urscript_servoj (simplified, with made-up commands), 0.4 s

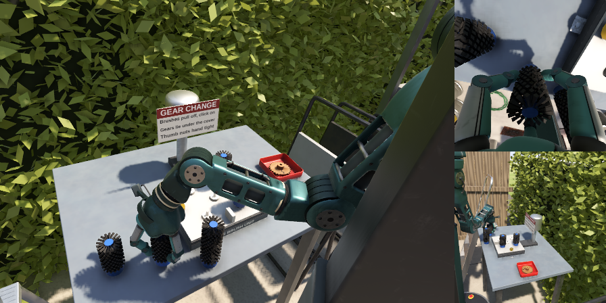R joints -104 14 92 16 -69 156, -51 427 64, 0 0 -100, 59 -80 0, 42, tips 0 -29 152, 26 15 152, -24 14 152. Torso joints 761. Base. Camera -390 206 624, 79 22 -57, 33 -94 10
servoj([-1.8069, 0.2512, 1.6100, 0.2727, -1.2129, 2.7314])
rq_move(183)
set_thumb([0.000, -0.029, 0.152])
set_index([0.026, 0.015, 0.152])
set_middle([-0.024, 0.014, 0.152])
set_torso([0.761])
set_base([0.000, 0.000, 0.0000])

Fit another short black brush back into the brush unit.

servoj([-1.6757, 0.2798, 1.7268, 0.3503, -1.3922, 2.6405])
rq_move(208)
set_thumb([0.000, 0.004, 0.134])
set_index([-0.013, -0.008, 0.125])
set_middle([0.015, -0.008, 0.123])
set_base([0.000, 0.000, -0.0002])
